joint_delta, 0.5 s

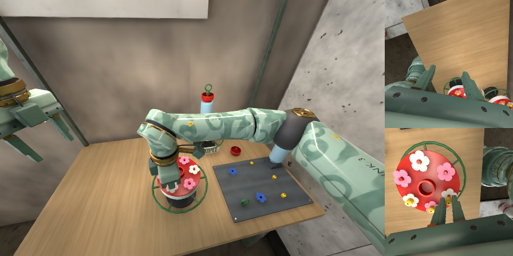R joints 96 2 -89 100 -128 112 -46, 371 67 163, 0 0 -100, -95 -30 0, 14. L joints 129 72 -95 119 -120 134 -109, 378 340 316, 1 0 -100, 95 -32 1, 60. Torso joints 321. Base. Head 0 38. Camera 159 0 542, 79 0 -61, 0 -100 0

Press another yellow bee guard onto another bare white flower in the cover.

R482502496502483497501486 L502500500499500502498500 T499 B500500500 E499500
